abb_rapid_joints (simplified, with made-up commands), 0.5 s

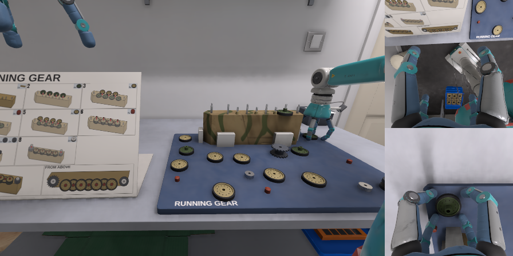R joints 0 79 -3 48 -96 79 47, 247 -796 829, 0 -1 -100, -4 100 -1, 62, tips 0 -38 123, 38 0 123, 0 38 123, -38 0 123. L joints 110 19 -70 75 -73 97 -10, 415 -51 1112, 0 0 -100, 0 -100 0, 126, tips 0 73 123, 73 0 123, 0 -73 123, -73 0 123. Torso joints 444. Base. Head -43 21. Camera 144 -63 1077, 68 -64 -36, -68 -73 0
T_ROB_R: MoveAbsJ [0.2,78.8,-3.4,48.4,-95.8,79.1,46.6], v10, fine, tool0;
T_ROB_R: g_MoveTo 61.7;
T_ROB_R: Set_thumb [0.0,-37.6,122.8];
T_ROB_R: Set_index [37.8,0.0,123.1];
T_ROB_R: Set_middle [0.0,37.5,122.9];
T_ROB_R: Set_ring [-38.1,0.0,123.0];
T_ROB_L: MoveAbsJ [109.6,19.1,-70.3,74.7,-73.2,96.7,-9.9], v10, fine, tool0;
T_ROB_L: g_MoveTo 126.1;
T_ROB_L: Set_thumb [0.0,72.7,123.1];
T_ROB_L: Set_index [72.8,0.0,123.1];
T_ROB_L: Set_middle [0.0,-72.8,123.1];
T_ROB_L: Set_ring [-72.8,0.0,123.1];
Set_torso [444.3];
Set_base [0.0,0.0,0.0];
Set_head [-42.9,21.0];

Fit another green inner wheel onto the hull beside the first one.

T_ROB_R: MoveAbsJ [0.2,78.9,-3.4,48.4,-95.9,79.2,46.7], v10, fine, tool0;
T_ROB_R: g_MoveTo 51.6;
T_ROB_R: Set_thumb [0.0,-32.2,122.9];
T_ROB_R: Set_index [31.5,0.0,123.1];
T_ROB_R: Set_middle [0.0,32.8,123.0];
T_ROB_R: Set_ring [-33.3,0.0,123.0];
Set_base [-0.1,0.0,0.0];
